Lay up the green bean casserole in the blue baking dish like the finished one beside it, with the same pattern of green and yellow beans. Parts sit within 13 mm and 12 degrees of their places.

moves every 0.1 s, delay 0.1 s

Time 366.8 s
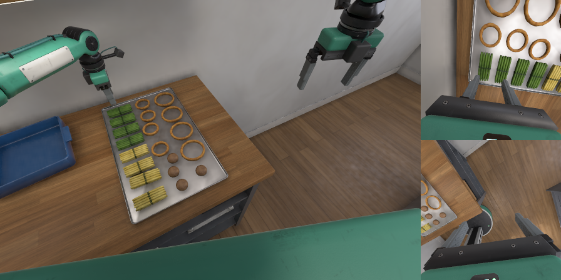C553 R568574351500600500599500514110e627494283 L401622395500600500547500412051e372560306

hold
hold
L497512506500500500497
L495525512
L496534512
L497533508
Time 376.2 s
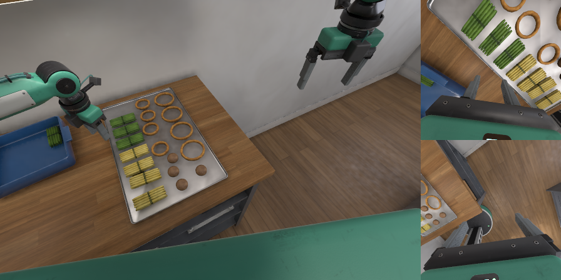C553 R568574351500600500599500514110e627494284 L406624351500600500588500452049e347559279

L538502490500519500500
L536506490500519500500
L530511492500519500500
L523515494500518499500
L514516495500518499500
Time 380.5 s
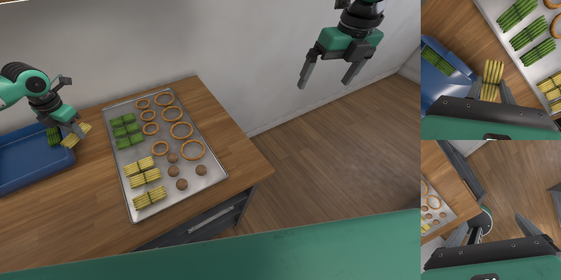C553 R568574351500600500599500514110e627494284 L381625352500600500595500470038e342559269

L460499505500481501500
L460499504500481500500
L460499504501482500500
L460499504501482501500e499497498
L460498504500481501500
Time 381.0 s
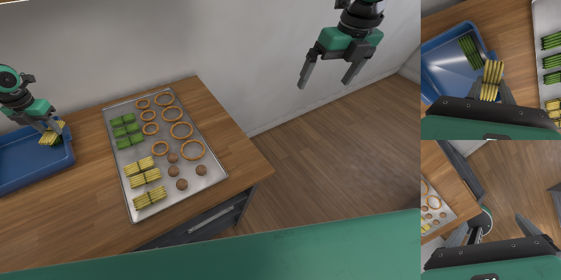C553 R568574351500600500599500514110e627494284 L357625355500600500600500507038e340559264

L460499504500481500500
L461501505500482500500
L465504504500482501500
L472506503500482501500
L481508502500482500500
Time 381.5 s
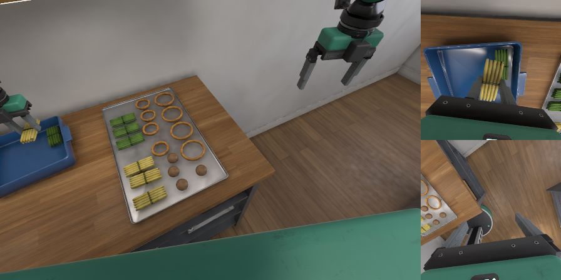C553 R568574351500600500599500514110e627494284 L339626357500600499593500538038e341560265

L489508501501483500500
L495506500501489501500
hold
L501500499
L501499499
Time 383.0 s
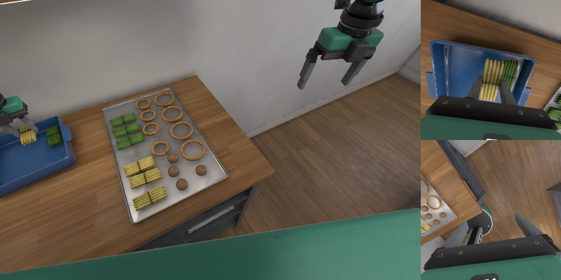C553 R568574351500600500599500514110e627494284 L335630358500600500583500555038e341562266

L500516498
L501520499e503506506
L501519499500499500500e503504507
L501516499
L501513498
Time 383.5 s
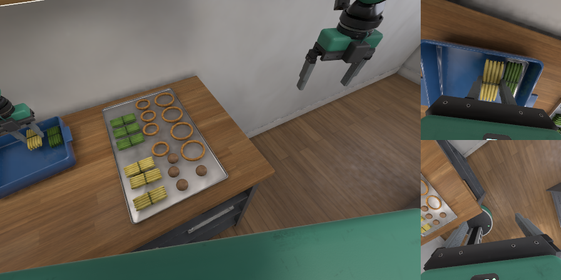C553 R568575351500600500599500514110e627494284 L335638358500600500583500556038e342564267

L501508499
L500506499500500500504
hold
hold
hold
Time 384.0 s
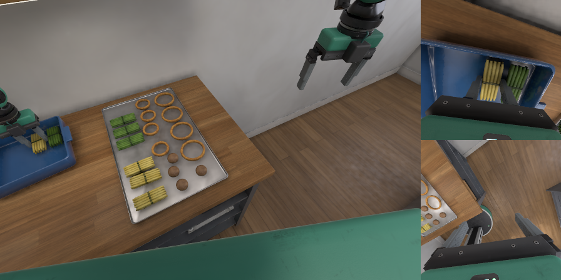C553 R568575351500600500599500514110e627494284 L335643358500600500583500556042e342566268

L501492499
L501484499501500499500
L501477499
L502474499500500500500
L507471501
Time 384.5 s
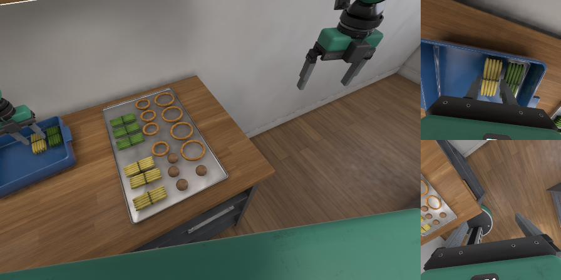C553 R568575351500600500599500514110e627494284 L335636358501600500583499556042e341563266

L514471505500499500509
L523478508500493500500
L530486511500486500500e505493513
L532492512500483500500
L533494513500483500500
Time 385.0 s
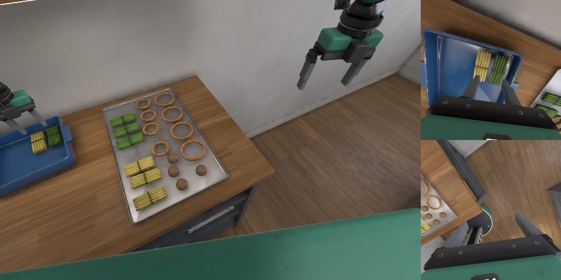C553 R568574351500600500599500514110e627494284 L344625361500600500577499564051e342560268

L534497513500482500500
L534499512500482500500
L534499512500482500500
L534499512500483500500
L533499512500483500500
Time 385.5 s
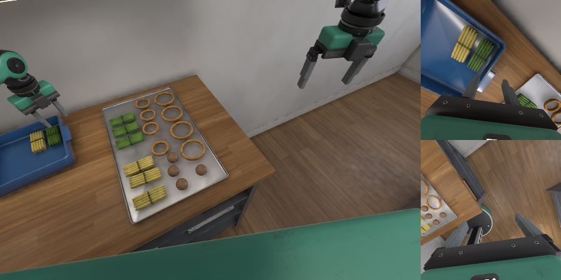C553 R568574351500600500599500514110e627494283 L361624368500600500551500586051e346559277

L533499512500482499500e513501521
L533499513500482499500e514499521
L533499513500483500500e515499522
L533500512500483500500
L534498512500482500500
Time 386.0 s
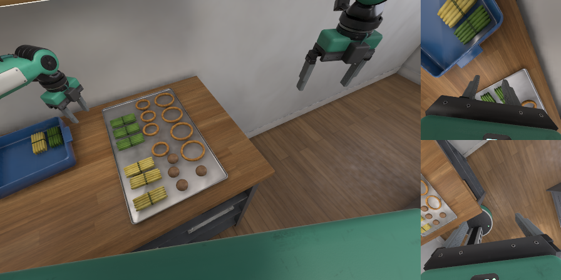C553 R568575351500600500599500514110e627494284 L379625376500600500521500598051e353561287

L533499512500482500500
L533500512501483500500
L533503512501483500500
L531507512500482500500e521503522
L526512510500482500500
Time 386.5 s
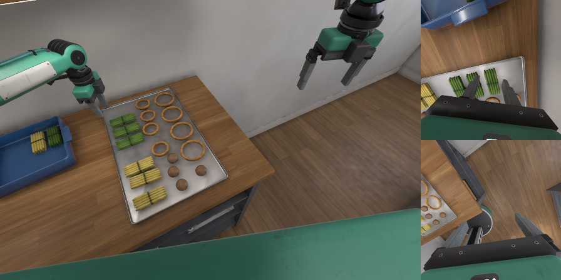C553 R568575351500600500599500514110e627494283 L397625383500600501489499599051e361562297

L519514507500483500500
L511515503500483500500
L505511501501484500500
L501507499501489499500
L500503499
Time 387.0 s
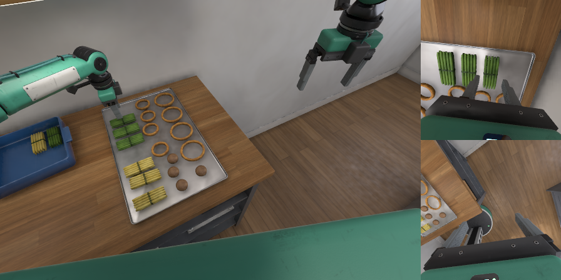C553 R568575351500600500599500514110e627494283 L406633386500600500457500591051e367566302

L500500499500500500500
hold
hold
hold
hold
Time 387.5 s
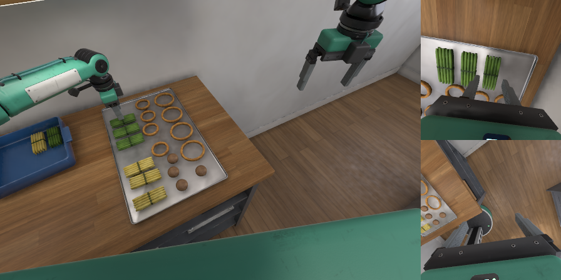C553 R568575351500600500599500514110e627494283 L406634386500600500455500589051e367566302

hold
L499499499
L498500499
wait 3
L500508498500498500497
L500517498500497500500
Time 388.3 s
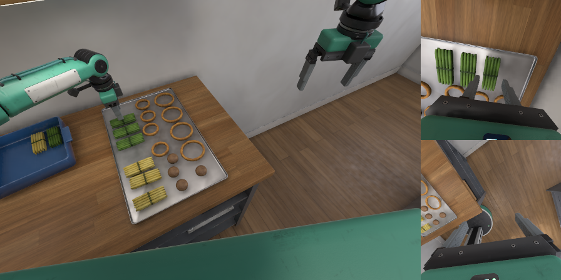C553 R568575351500600500599500514110e627494283 L405634386500600500455500589051e367566302

L499520499
L499518499500499500497e505506504
L500513499
L501508499500500500497
hold
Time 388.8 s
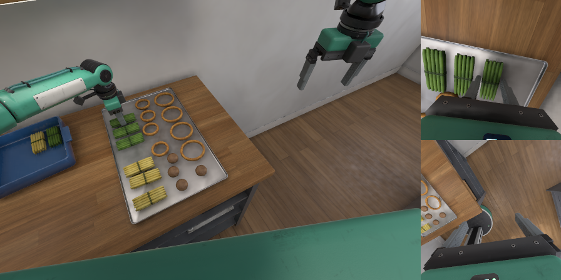C553 R568575351500600500599500514110e627494283 L405643386500600500452500588042e368570303

L500501498500500500497
hold
L499499499500500500497
L499498499
L500491499
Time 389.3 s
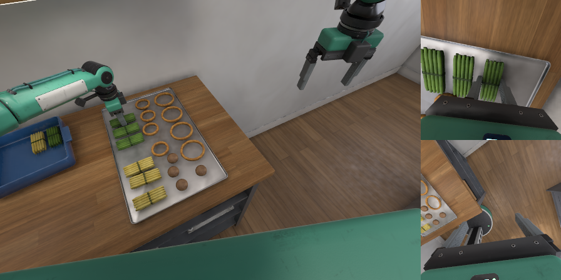C553 R568575351500600500599500514110e627494283 L405644386500600500452500588038e368570303

L500482499
L498473498
L495469497501502500500
L485468493500508500500
L475471488500514500500
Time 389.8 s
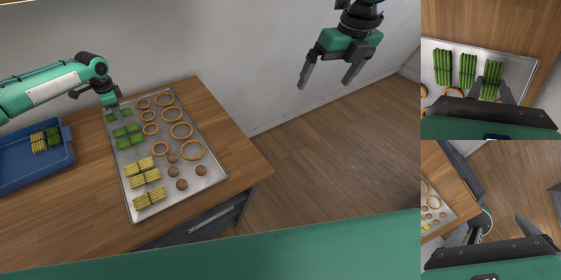C553 R568575351500600500599500514110e627494283 L404634386500600500453500588038e366566301

L468479484500517500500e482489483
L463487482500518500500e481490481
L461493482500518500500
L461497482500518500500
L461498483500518500500
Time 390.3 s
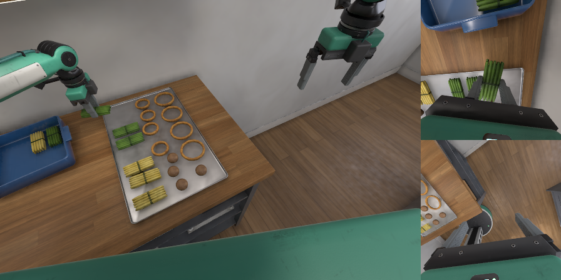C553 R568574351500600500599500514110e627494283 L387624378500600500481500598038e356560291

L461500482500518500500
L461499482500518501500
L461498482500518501500e488498480
L461498482500518500500e489497481
L461499482500518500500e490498482
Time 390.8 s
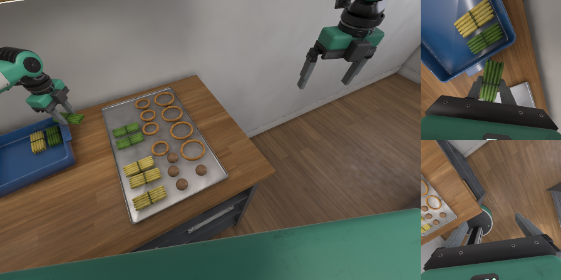C553 R568574351500600500599500514110e627494283 L366624369499600500515500599038e347560278

L461500481499518500500e491498482
L461498482500518500500
L461498482500518501500
L462499482500518501500
L462500482500518500500
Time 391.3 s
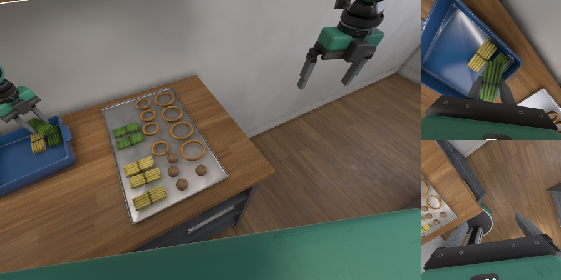C553 R568574351500600500599500514110e627494284 L343624359500600500550500587038e341559266

L462500482500518500500
L466503483500518501500
L472505486500518501500
L480507490500518500500
L489508495500516500500e501500500
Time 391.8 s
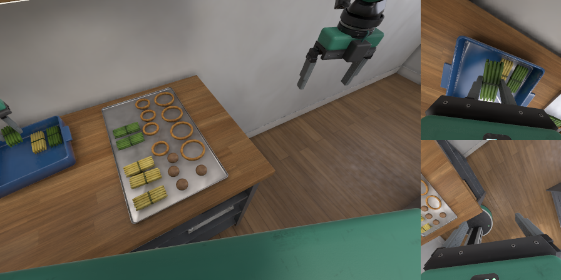C553 R568574351500600500599500514110e627494284 L326626352499600500573500568038e339560260

L495507497500510501500
L499503498
L501501499
L501498500500500500500
L501498499
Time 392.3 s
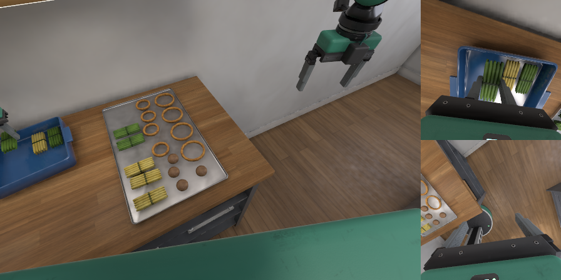C553 R568575351500600500599500514110e627494284 L323631350499600500583501556038e339561259

hold
L502500499
L503508500
L505516500500500499500
L504522499
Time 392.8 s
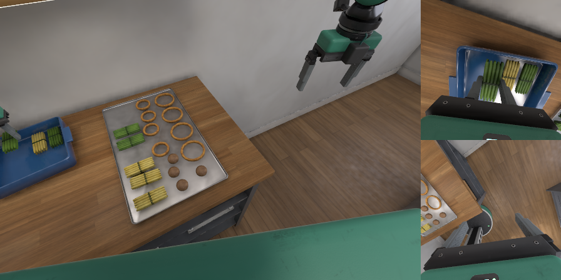C553 R568575351500600500599500514110e627494284 L323632351499600500583501556038e339562260

L502522499
L502517500
L504510501501500500500
L506505502
L506501502
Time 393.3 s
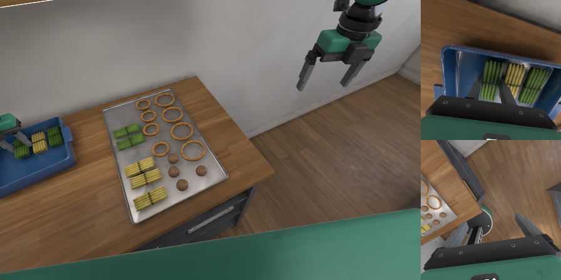C553 R568575351500600500599500514110e627494284 L325642351500600500583500556038e340566261

L504500501
L502501500500500500504
L501501499
hold
hold
